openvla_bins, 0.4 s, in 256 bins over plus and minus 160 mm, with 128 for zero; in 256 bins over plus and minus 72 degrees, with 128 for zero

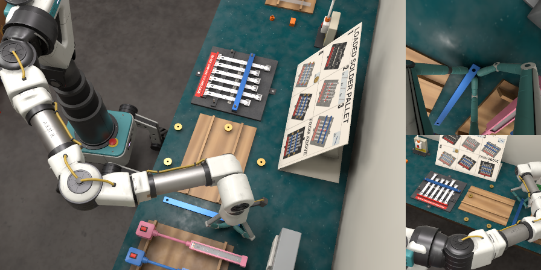R 91 276 1286, 4 45 89, -30 85 -42, 18, tips 0 -19 166, 10 10 166, -10 9 166. Base. Camera 1253, -4 -46 -89

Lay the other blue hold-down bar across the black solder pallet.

128 128 128 128 128 128 40 128 123 129 133 130 128 123 130 128 128 128 128
